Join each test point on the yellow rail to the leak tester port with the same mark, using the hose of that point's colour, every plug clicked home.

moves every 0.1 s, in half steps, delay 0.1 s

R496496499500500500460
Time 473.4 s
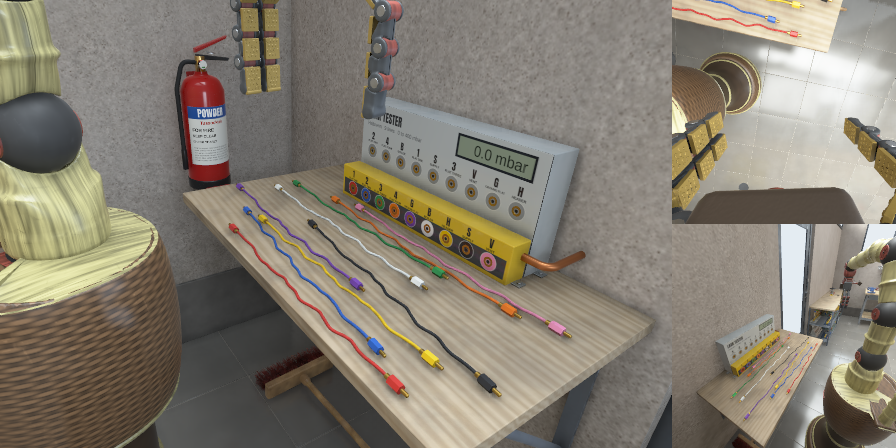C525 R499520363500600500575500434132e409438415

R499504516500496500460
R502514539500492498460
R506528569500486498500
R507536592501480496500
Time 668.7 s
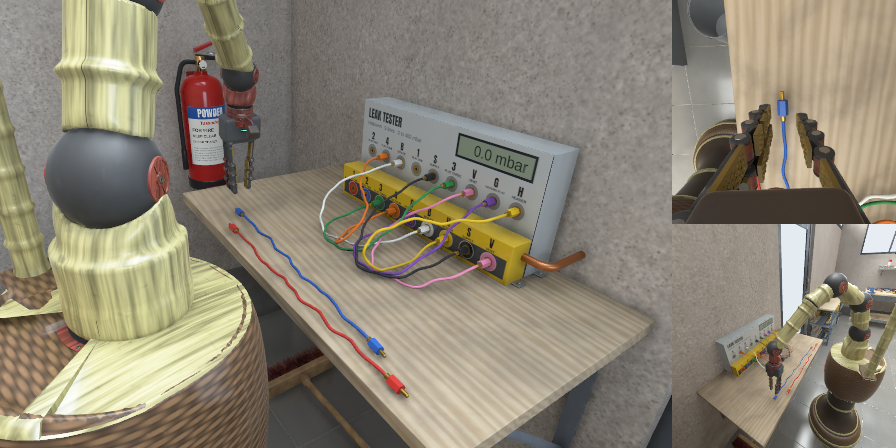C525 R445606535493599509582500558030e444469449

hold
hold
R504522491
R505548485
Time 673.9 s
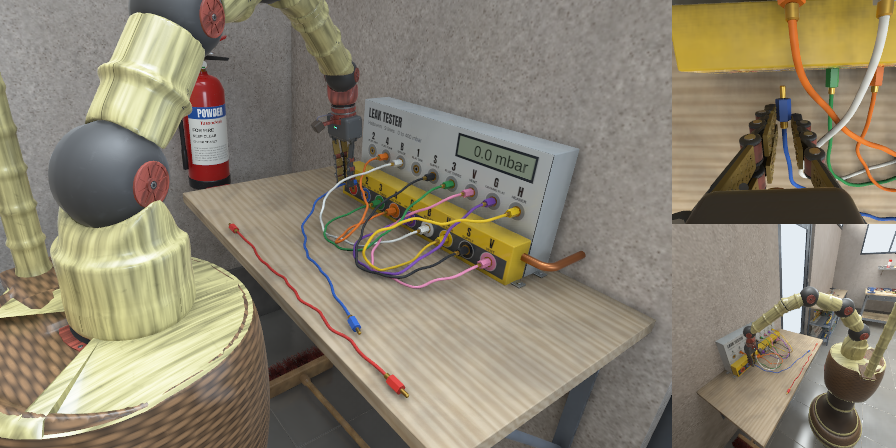C525 R516609552510599506557500418016e473486462

R517546496
R509522498
hold
R498494498
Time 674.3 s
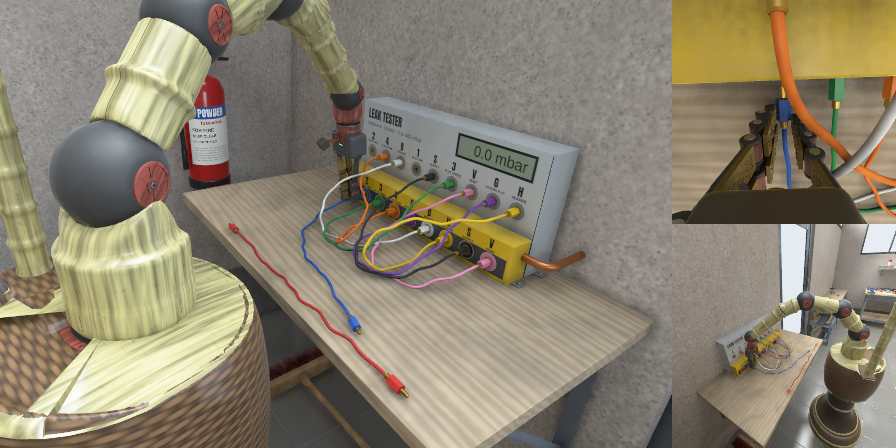C525 R519618552510599507557500418016e477492465

hold
hold
R504496499
R508496500
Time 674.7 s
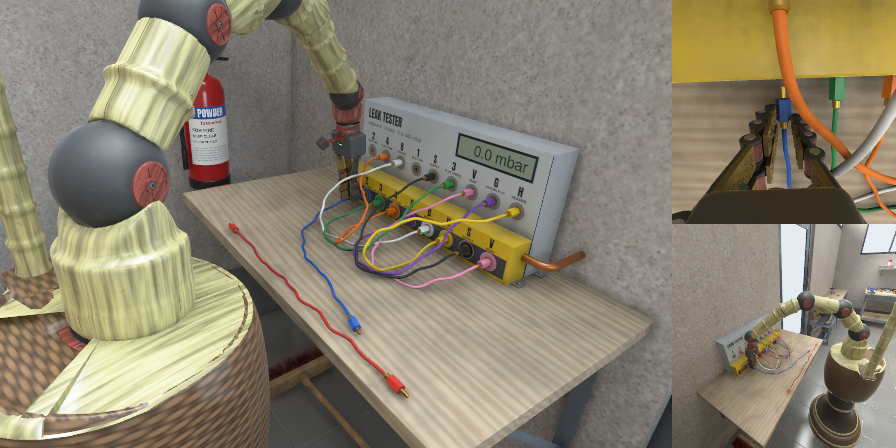C525 R519617552510599507557500418016e476492465

R512494503
R513494505
R515494507
R517494508
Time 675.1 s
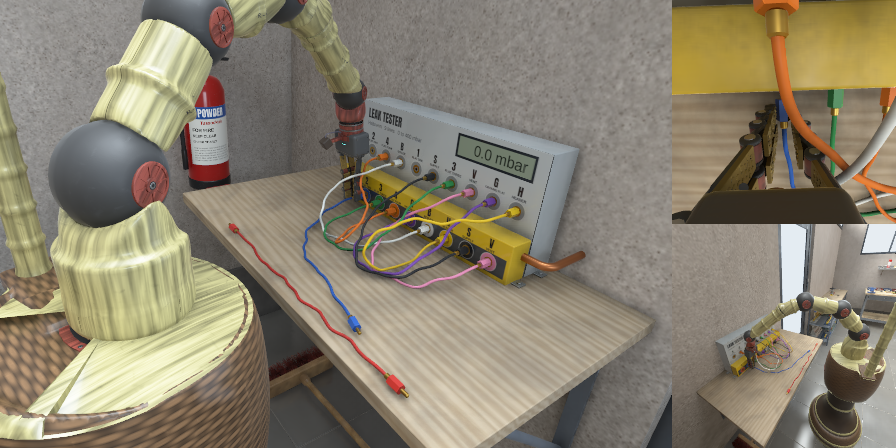C525 R521617553509599506557500418016e477494465

hold
hold
hold
R508494502
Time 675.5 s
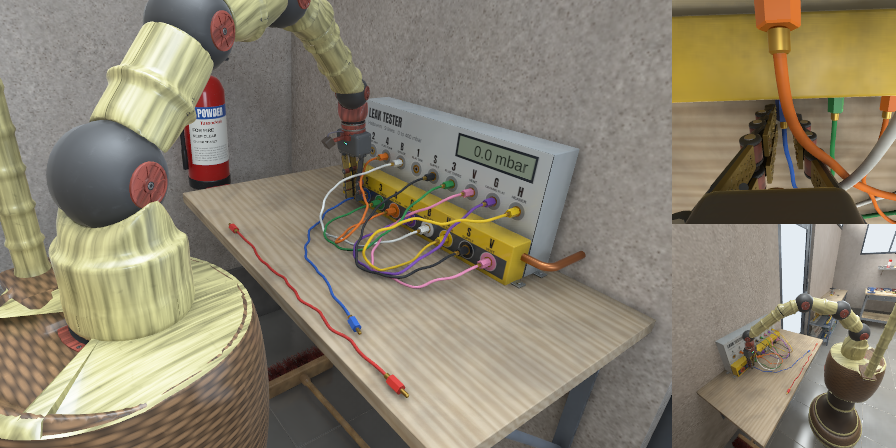C525 R522617554509599506557500418016e479495466

hold
R513492505503500497500
R520490511503498495500
R528488514505498495500
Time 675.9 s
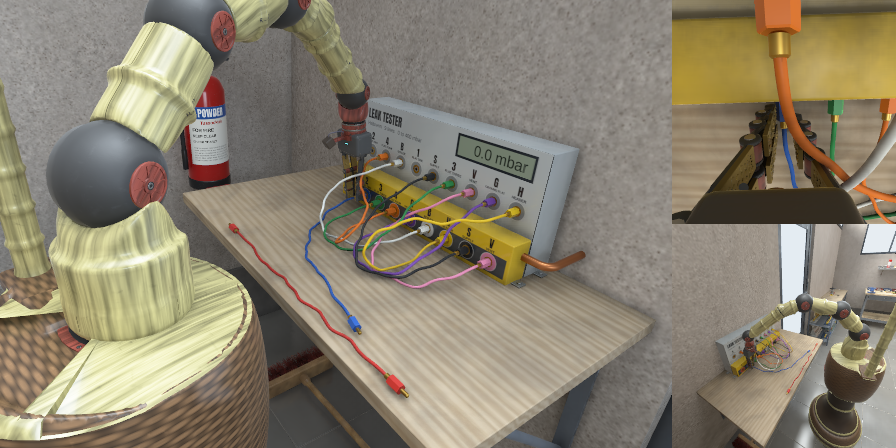C525 R522617554509599506558500418016e479496466

R533486519508500493500
R538484525508500491500
R540480525508500490500
R538480523
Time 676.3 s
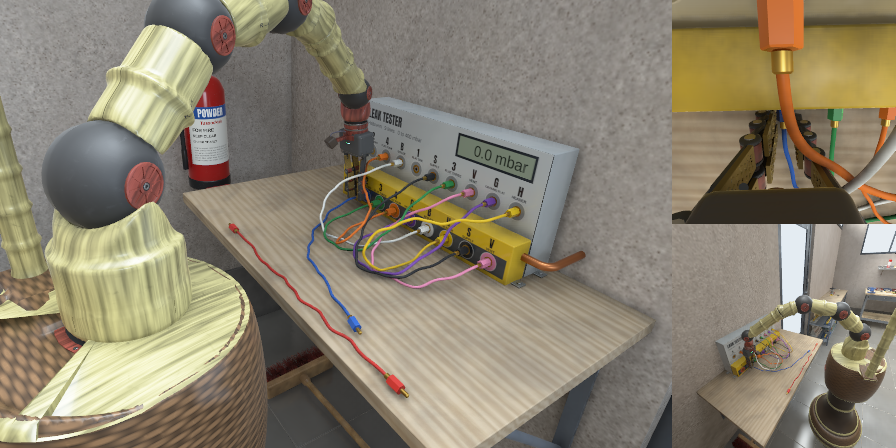C525 R523617555509599506558499419016e480498467

R536480522
R525484516508502492500
R515488507507502495500
R504492501505504497500
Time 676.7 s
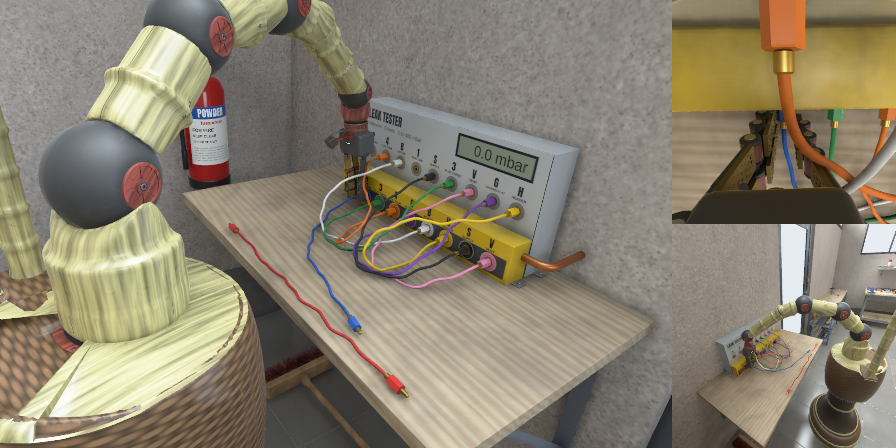C525 R523617555509599506559499419016e480499468

R497494495502504498500
R497494493
hold
hold
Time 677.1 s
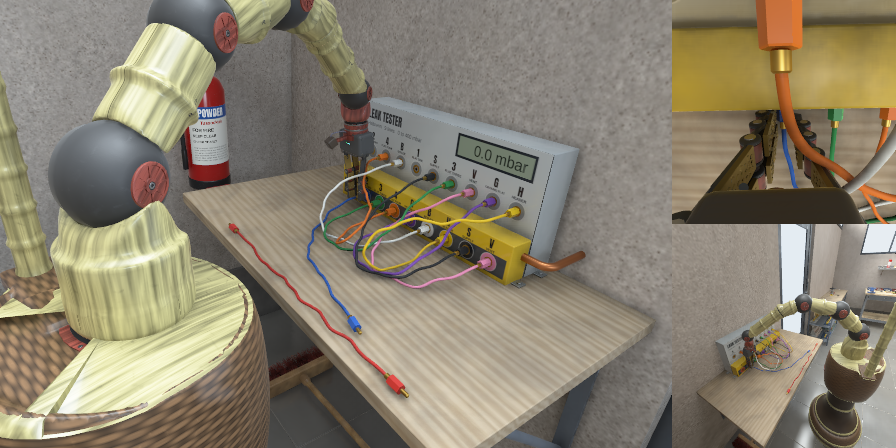C525 R523617555509599507558500419016e479496467

R499494494500502500511
hold
hold
R497494493500502498500
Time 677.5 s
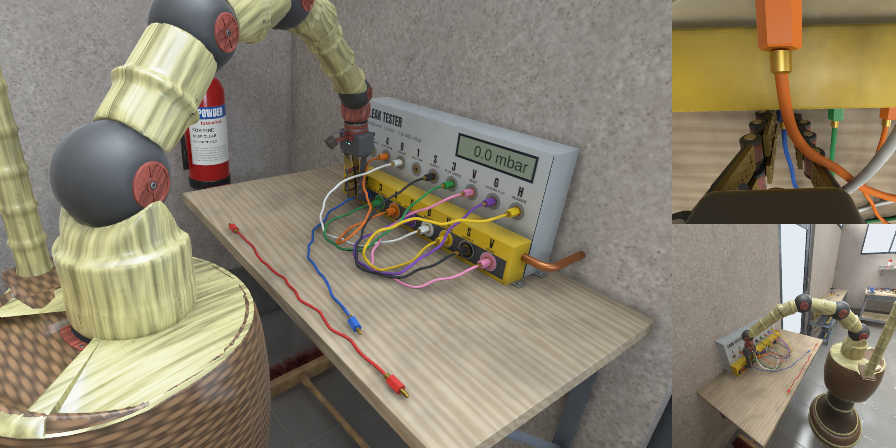C525 R523617555509599506558500419016e479496466

hold
hold
hold
hold
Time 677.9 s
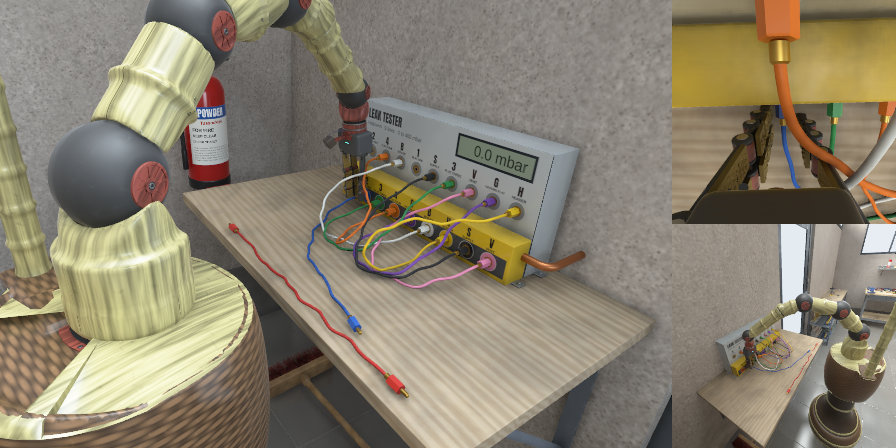C525 R523617554510599506557500418027e479495466

R499484496
R493458492
R490424490502508500503
R488398489500520500500
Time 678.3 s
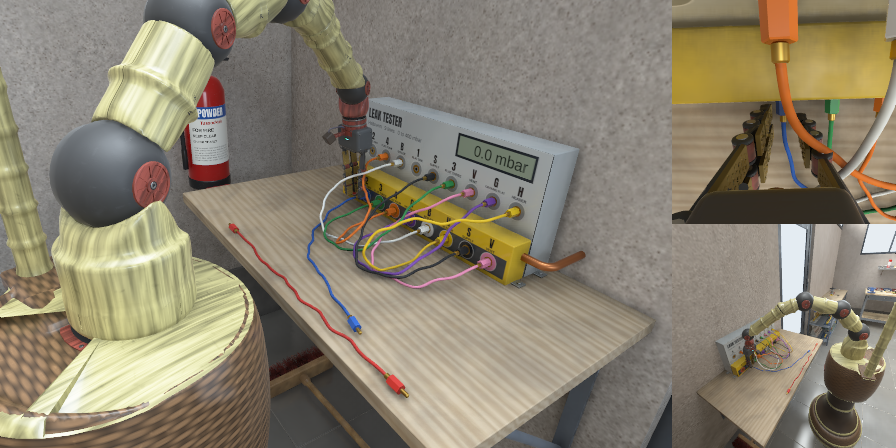C525 R522612554510599506557500418027e478493465

R488386489500530500500
R488386487500534500500
R490400469500536500500
R495420438500538500500
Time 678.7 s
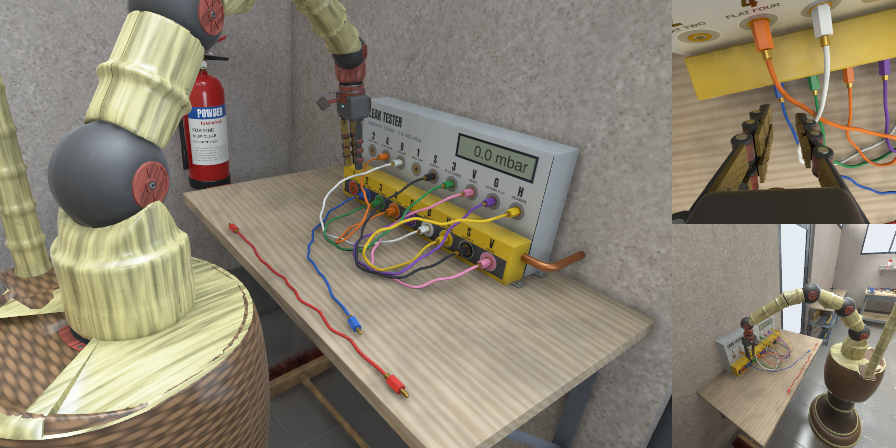C525 R520590551511599505539501408030e474482459

R500450406498538500500
R503474390498538500500
R503492384498538502500
R503500384500538502500
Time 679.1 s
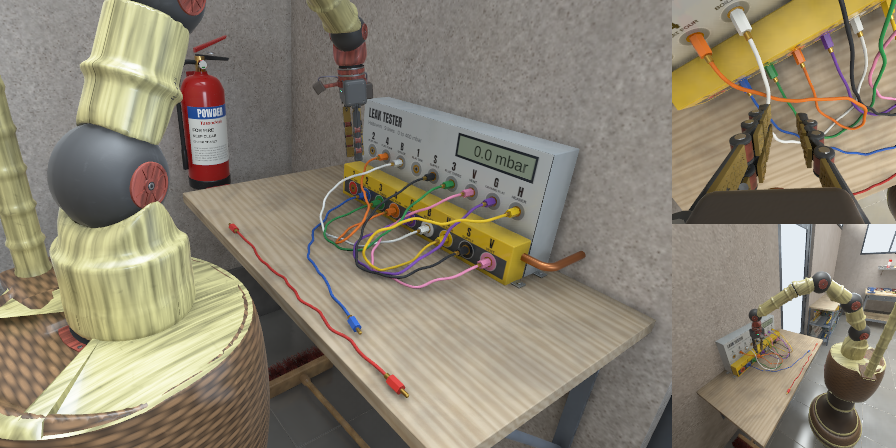C525 R520582533513599502512500401030e471469447

R503504384500536500500
R503508384498536500500
R502512386498536500500
R504518386498536500500
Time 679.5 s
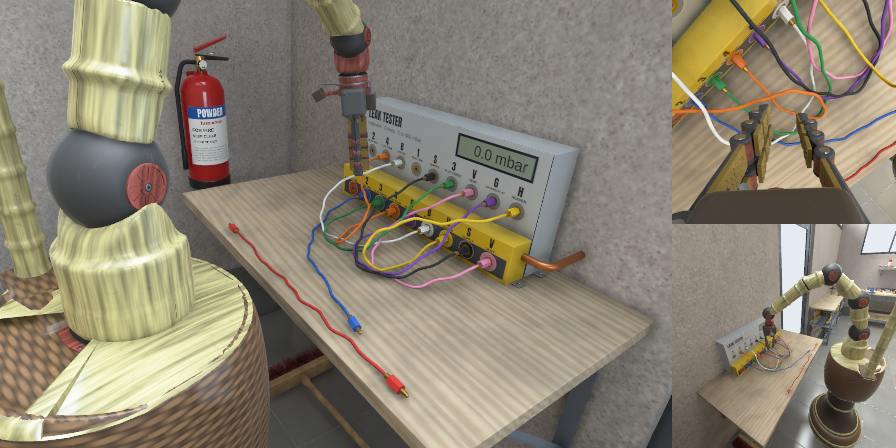C525 R520584509512599499486501401030e469460433

R502522386498536500500
R502524386498536500500
R502524388498536500500
R502524388498536500500
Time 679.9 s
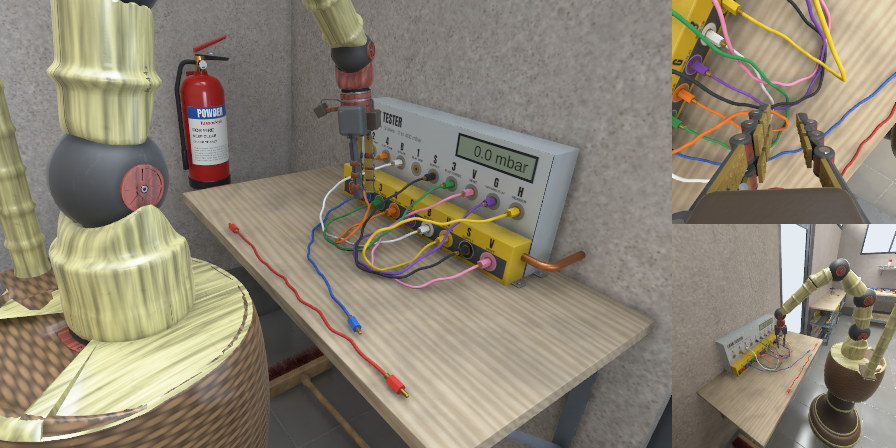C525 R521589486512599496461501408030e467455422

R502524388498536500500
R504524388498536500500
R504524386498536500500
R504524388498536500500
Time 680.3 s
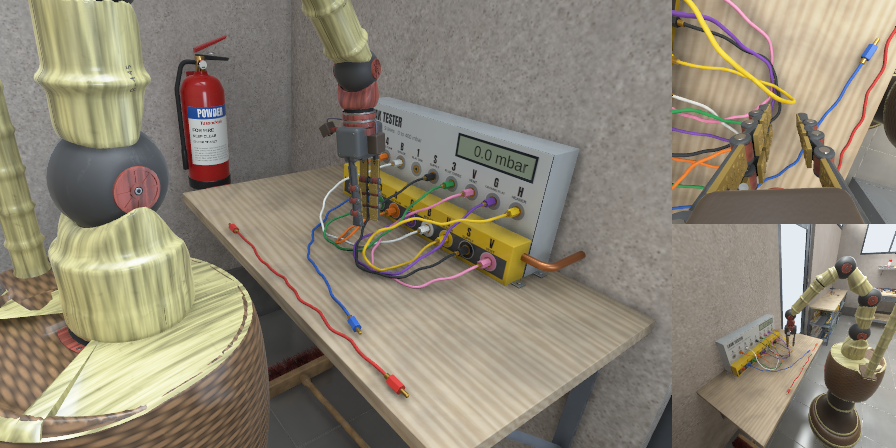C525 R522595464511599493439501421030e467452413

R502524388498536500500
R502524388498536500500
R504526388498536500500
R504526388498536500500
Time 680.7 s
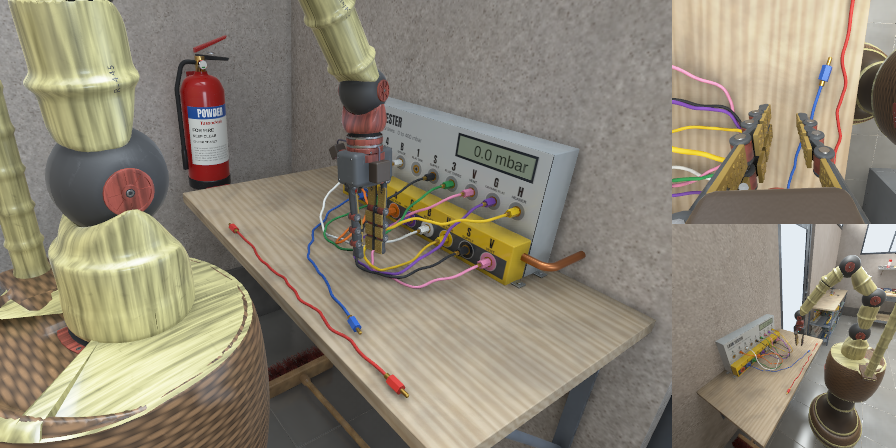C525 R522600441508599490421500439030e467451404

R504522398498532500500
R501516418498526500500
R501510447498516500500
R501504476
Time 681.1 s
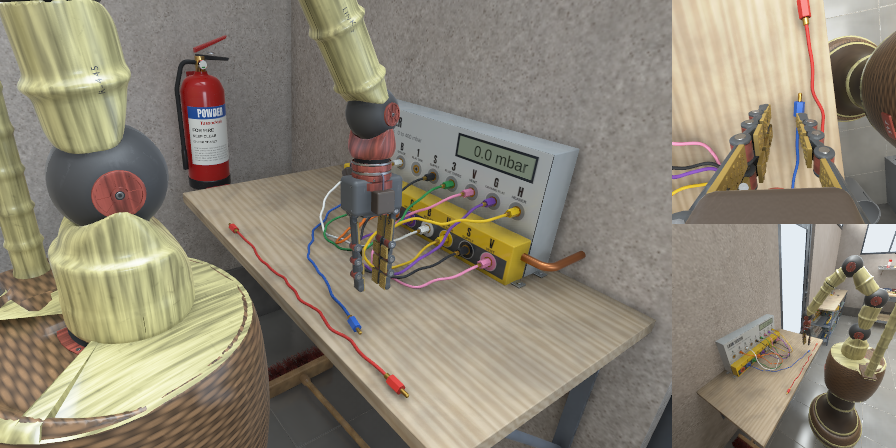C525 R523605422505599488409500458030e468451398

R501498494
R500496500498500500500
R498496500
hold
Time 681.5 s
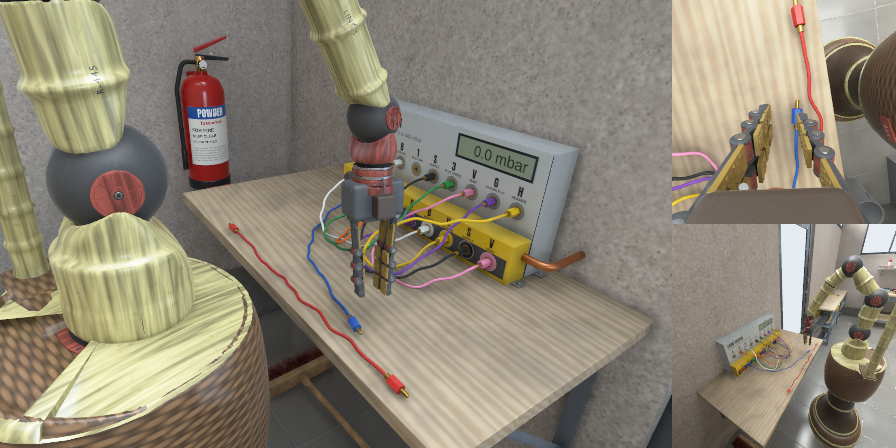C525 R523605420505599487409500459030e469452397

R494504501500502500500
R484518507500504500500
R473538513500506500500
R466556517502508500500
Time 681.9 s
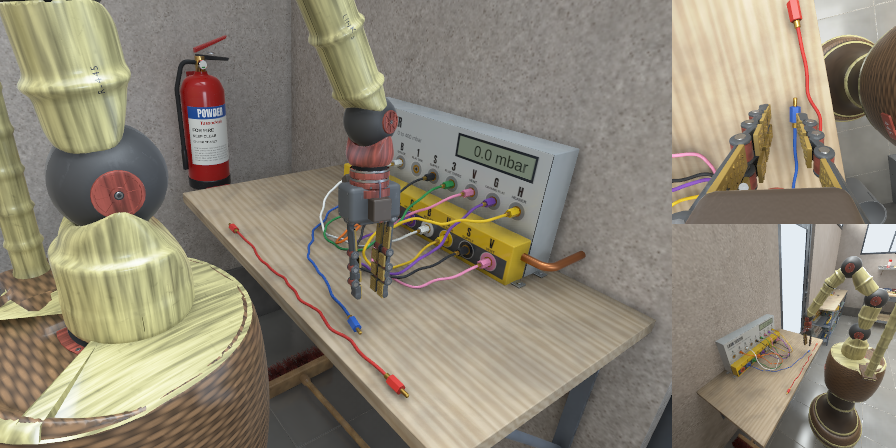C525 R521608421505599487408500461030e469452398

R468562514
R480558506502504498500
R492546500
R498530500
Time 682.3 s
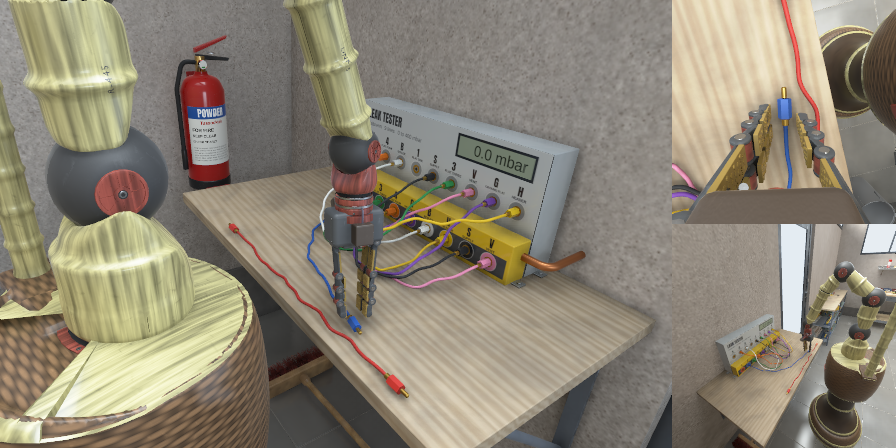C525 R516621424505599487407500464030e474458404

R500514498
R498504498500500500500
hold
R498498500500500500470
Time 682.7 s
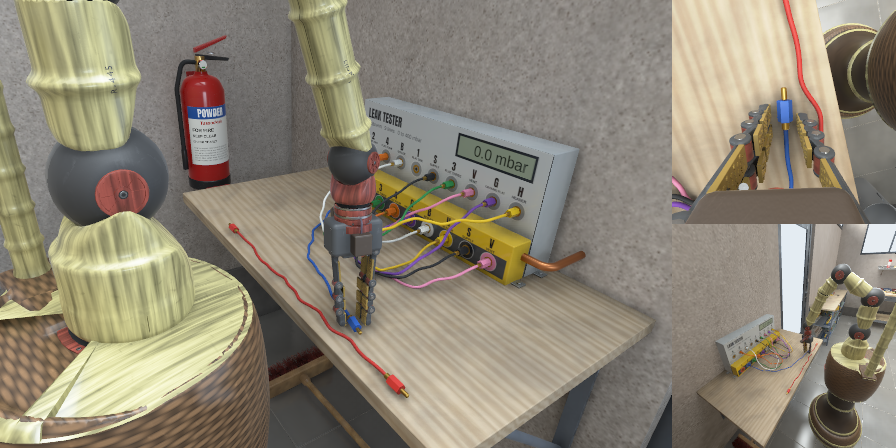C525 R516624424505599488407500464030e477461406

hold
hold
hold
hold
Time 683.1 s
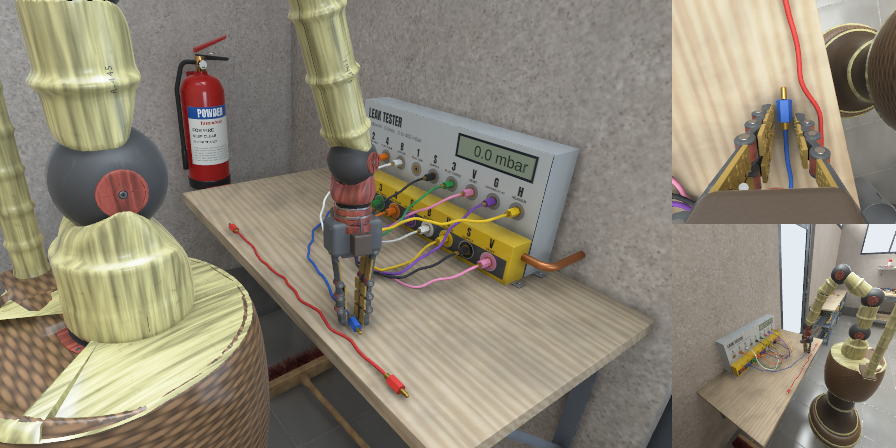C525 R516624424505599488407500464020e477461407

hold
hold
hold
hold
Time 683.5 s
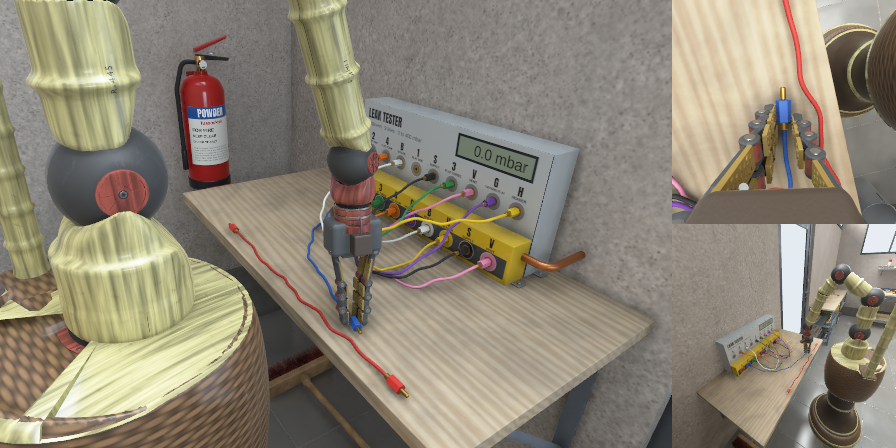C525 R516624424505599488407500464017e477461407

hold
hold
hold
R500468498500498500500
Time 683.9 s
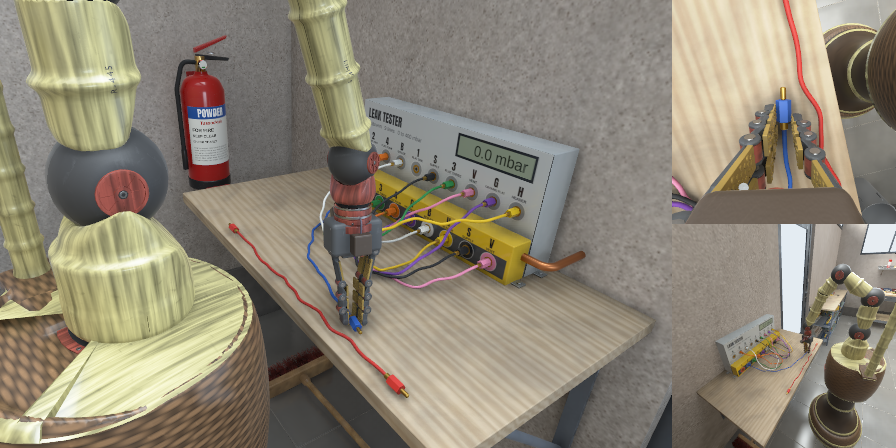C525 R516624424505599488407500464016e477461407

R500438502500492500500
R500420527500480500500
R498422555500468500500
R500436586500462502500
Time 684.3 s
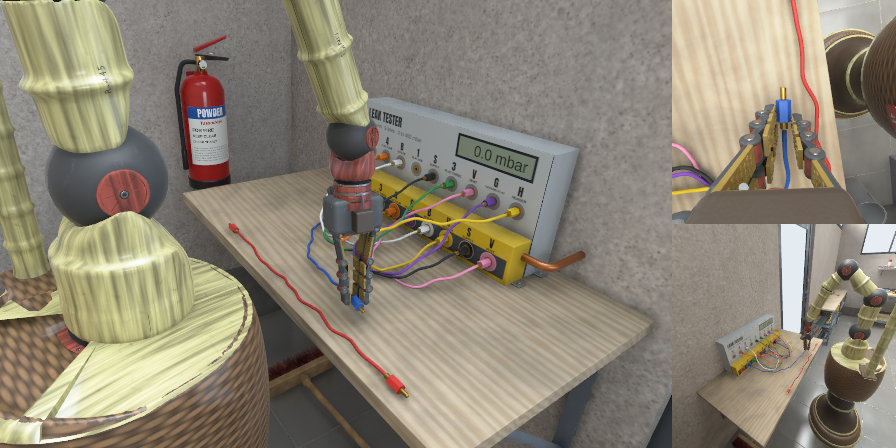C525 R516613427507599488410501456016e471456403

R502450605500462502500
R502460613500464502500
R502460613502464500500
R501458611502462500500
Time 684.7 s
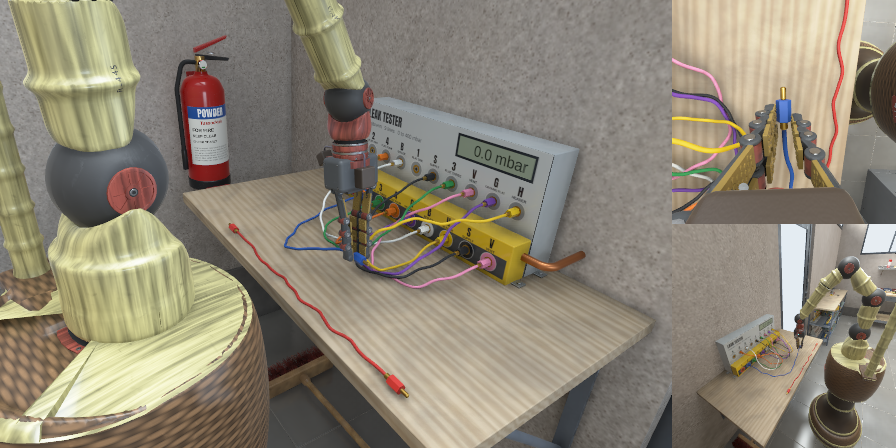C525 R516603449509599489425500434016e466453407

R499458608502462500500
R501458611502462500500
R503460611502464500500
R503460611502464502500
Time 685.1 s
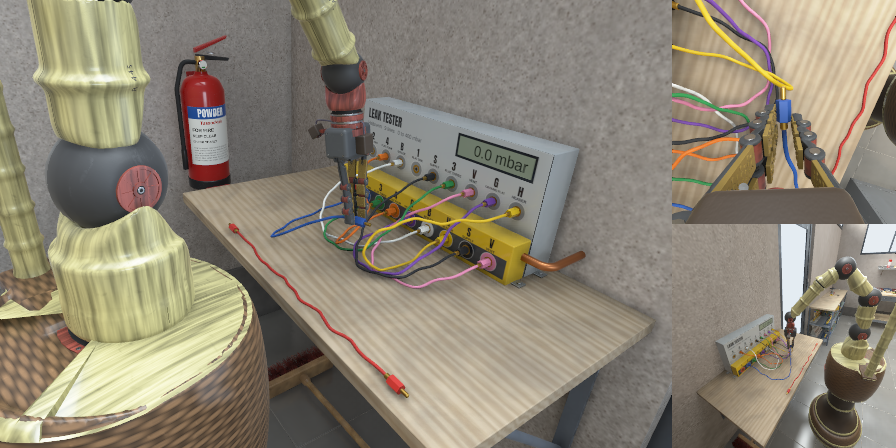C525 R516594472512599492446500416016e465453415

R501460609502462502500
R501458609502462500500
R501458609502464500500
R503460609502464500500
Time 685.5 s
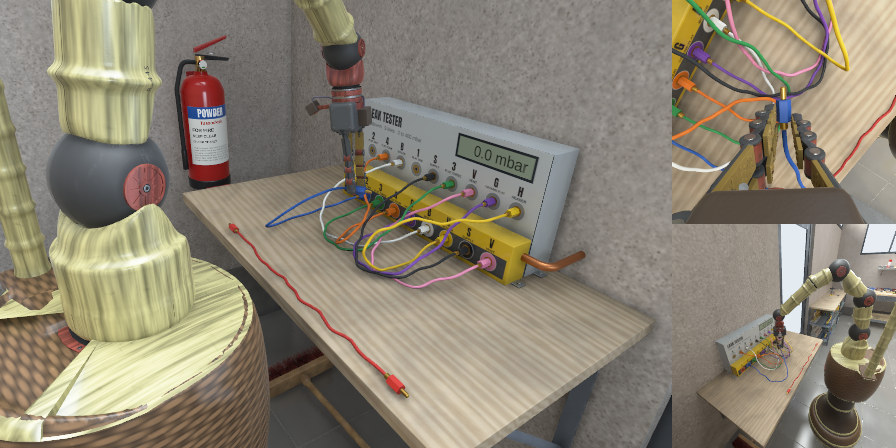C525 R516586495513599495469499405016e466455424

R503464611502462500500
R503472611502462500500
R502476613502462500500
R502486613502464498500
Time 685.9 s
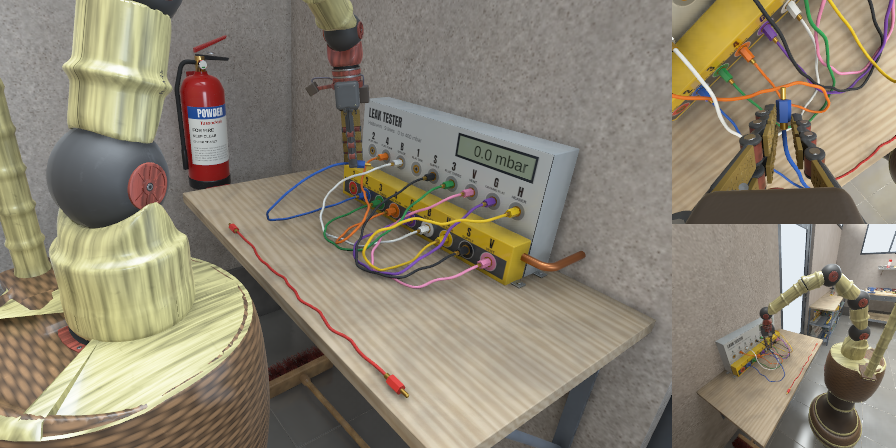C525 R517580519513599498496499400016e467460436

R502492615504464499500
R502500613504462501500
R504500615502462500500
R504502613502464500500
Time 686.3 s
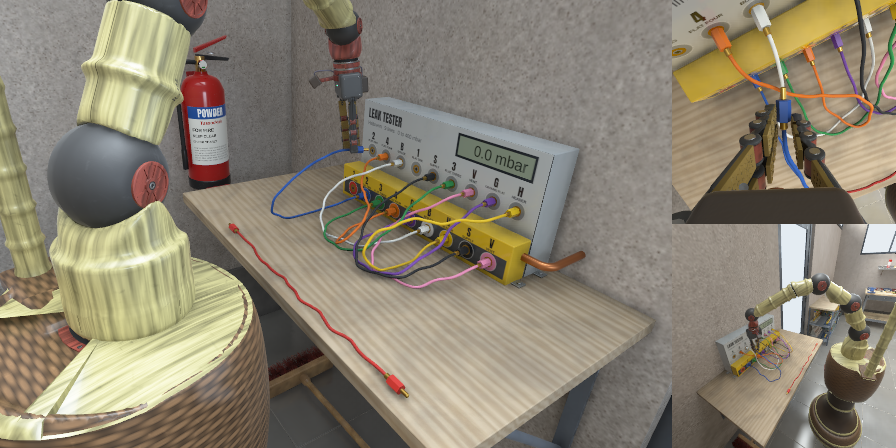C525 R517579543513599502523499403016e470470450

R504506613502464498500
R511520603504462499500
R520536588504462499500
R529548557502470500500
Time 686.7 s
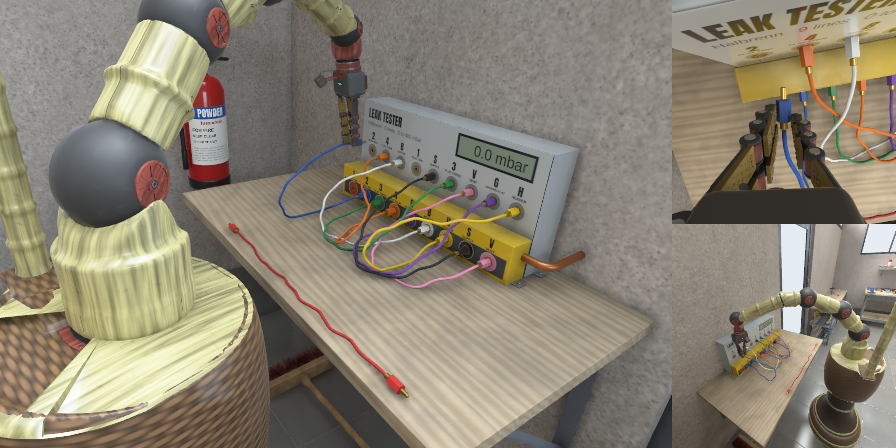C525 R518582567512599505547499412016e473487465

R529548529502482500500
R519530506
R507506497502498498500
hold
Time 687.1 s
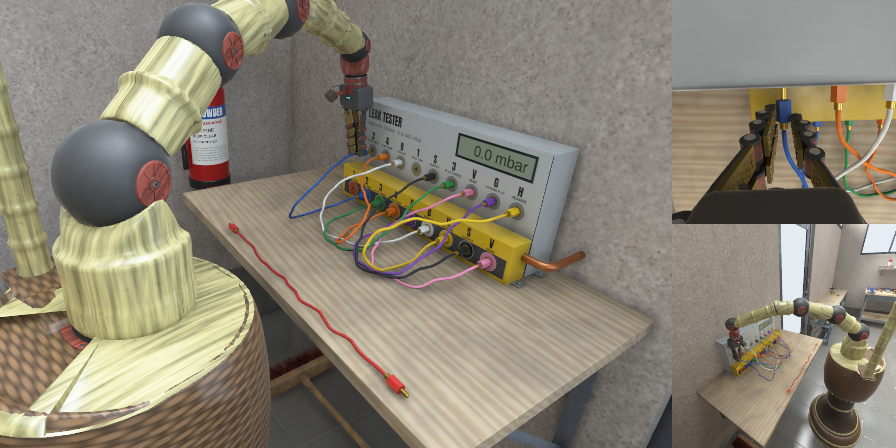C525 R523591574511599507557500418016e477500472

hold
hold
hold
R503498497
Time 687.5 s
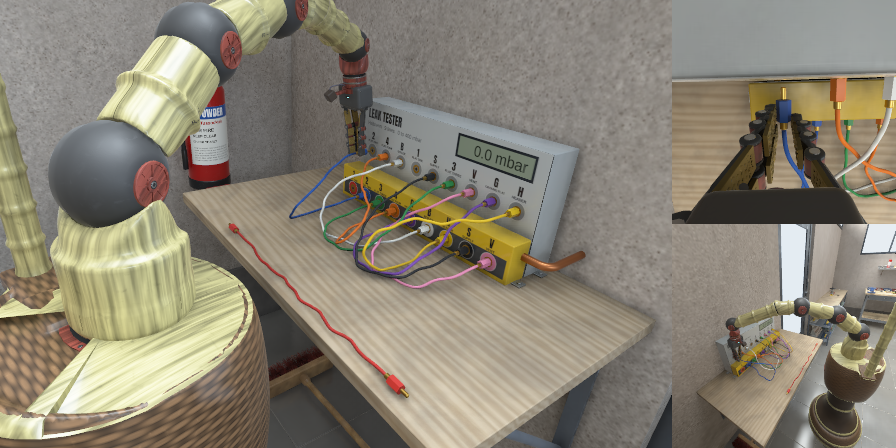C525 R523591574511599507558499418016e477500472

R501498494502500500500
hold
hold
R501496496
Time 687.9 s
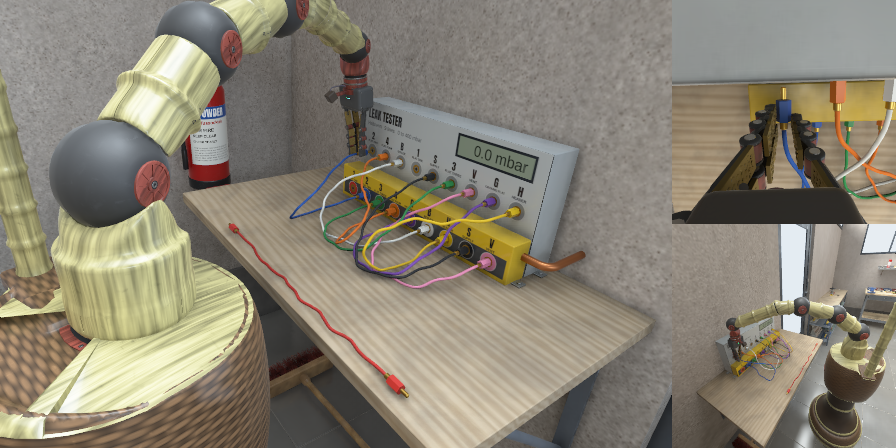C525 R523591573511599508558500418016e477499472

hold
R503496497
R504492499500498502500
R508492500500496502500
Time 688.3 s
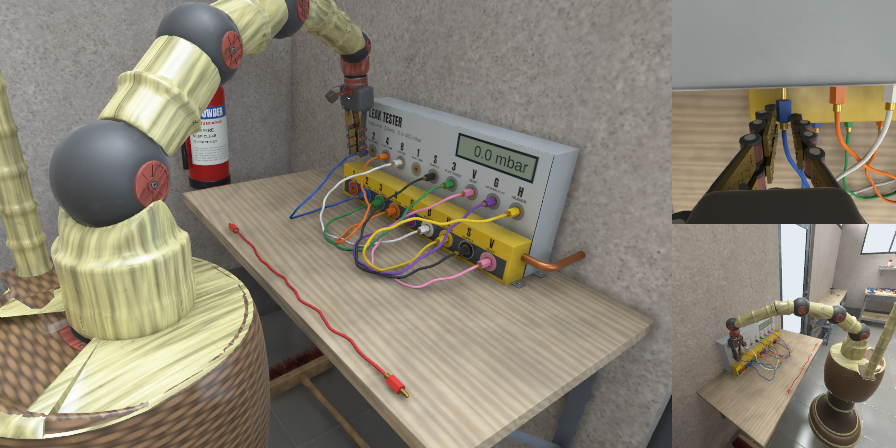C525 R524591574511599508558500418016e477500472

R512494503
R513496505
R515494507500500498500
R515496505
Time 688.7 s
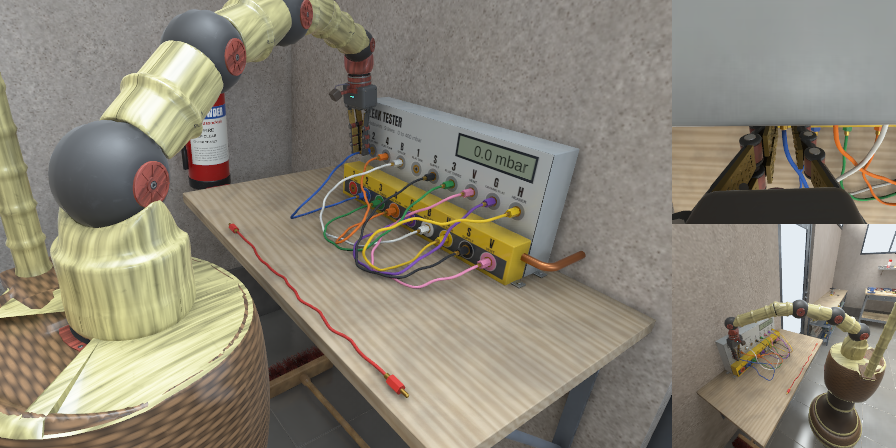C525 R526591575510599507559500419016e479503473

hold
R508496502
hold
hold
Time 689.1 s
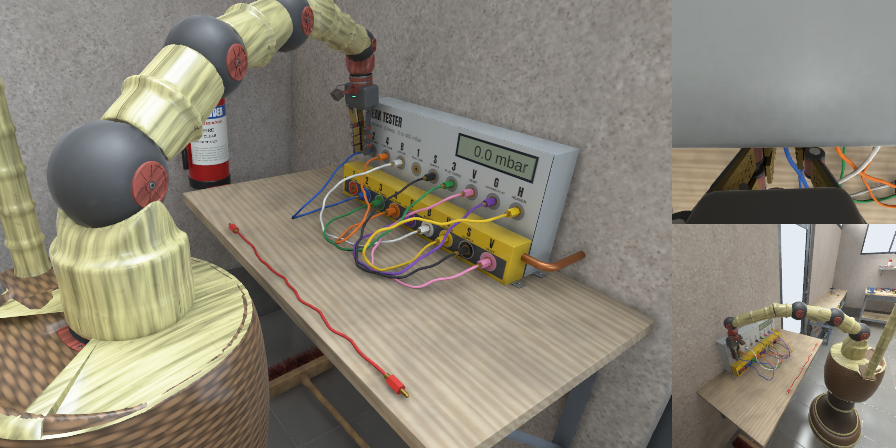C525 R526591575510599507559499419016e479506475

hold
R513494505505500497500
R520492511
R528490514505500495500
R533488519508498493500
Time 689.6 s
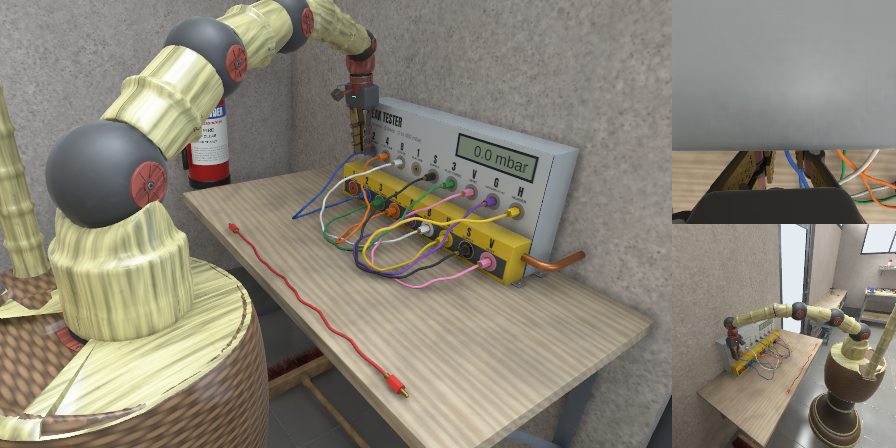C525 R527591576510599507559500419016e480507475

R536486522508498490500
R538484523510498490500
hold
R536484522
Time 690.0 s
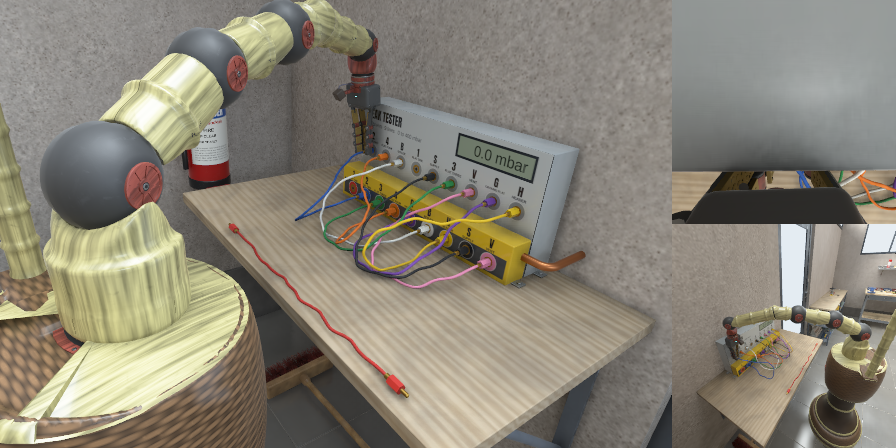C525 R528591576510599506560499420016e481512477

R523486515508502492500
R511490506507502495500
R502494498505502497500
R495496493502502498500
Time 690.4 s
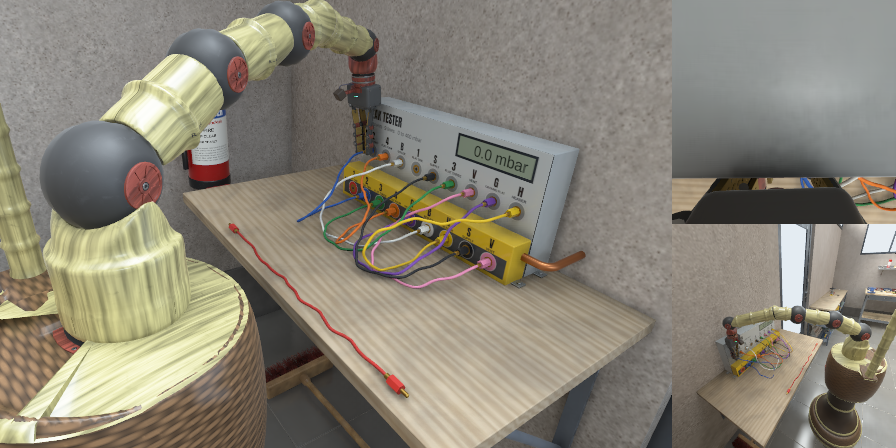C525 R528591577510599507560499420016e481511476

R496496491
R496496491
hold
hold
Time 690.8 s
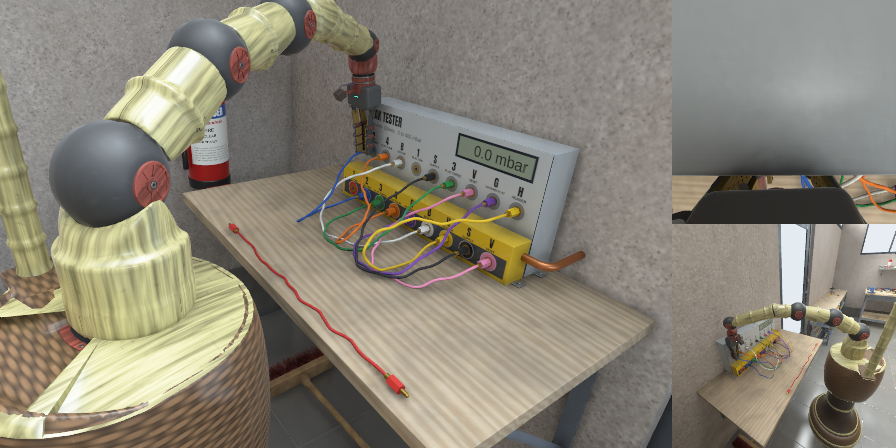C525 R528591577510599507559500420016e480507475

R496496491500502500511
hold
hold
hold
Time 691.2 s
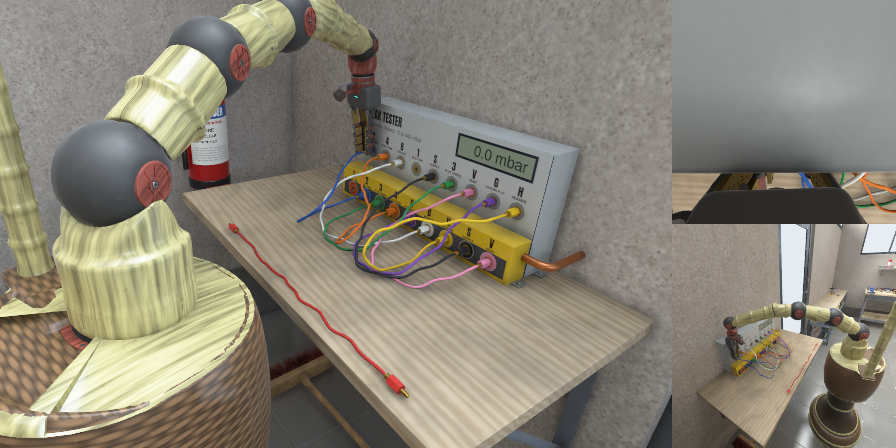C525 R528591577511599508559500419016e480506474

hold
R501498496
R499484496
R493456492500498500500
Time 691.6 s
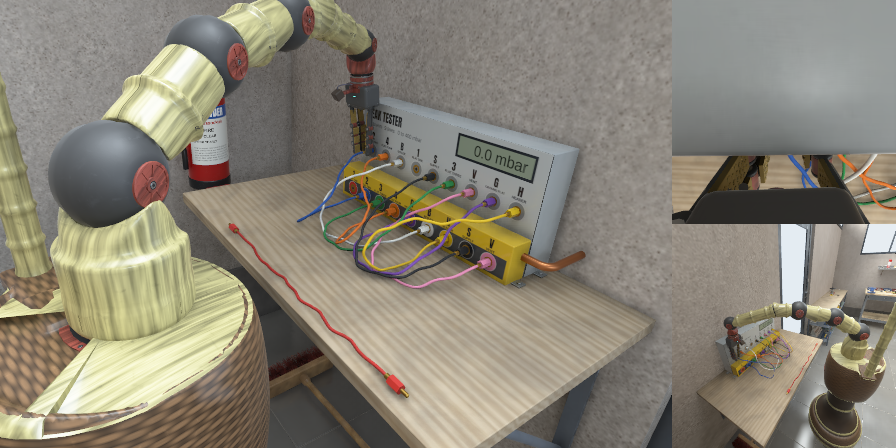C525 R527591576511599507559500419027e480506474

R479432481500490500503
R461432465500476500500
R443452451500464500500
R431480440500460500500
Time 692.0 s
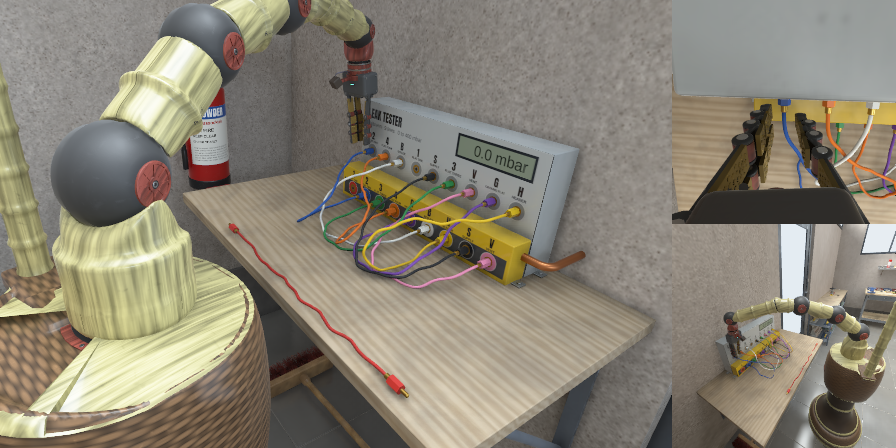C525 R523581573510599508565500424027e477496470

R424502435500460502500
R422510434500460502500
R424512435500458502500
R422516434498458502500
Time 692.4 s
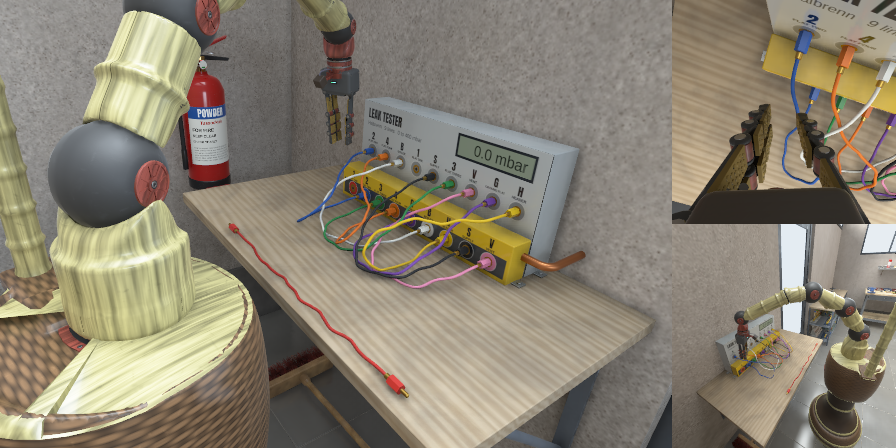C525 R508580561507599511584500446030e469478459

R422518434498460502500
R424520435498460502500
R424524436500460502500
R424526436500460502500
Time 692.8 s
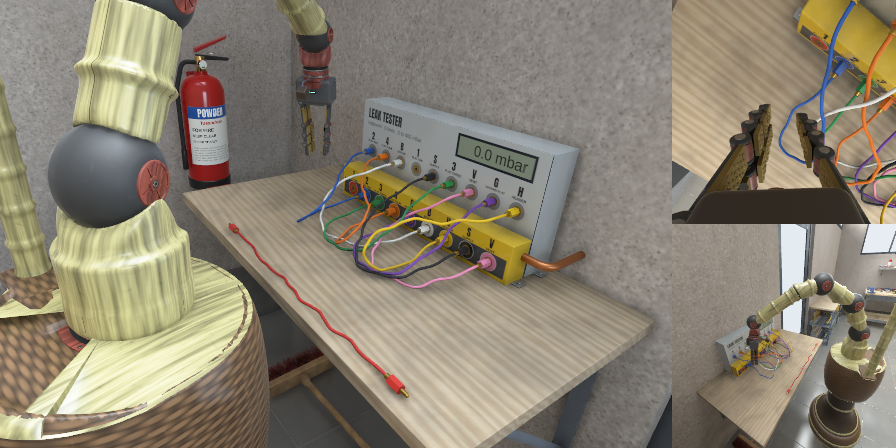C525 R493585548504599512596500473030e462468449

R426528435498458500500
R426530437498458500500
R426532437500460502500
R426532437500460502500
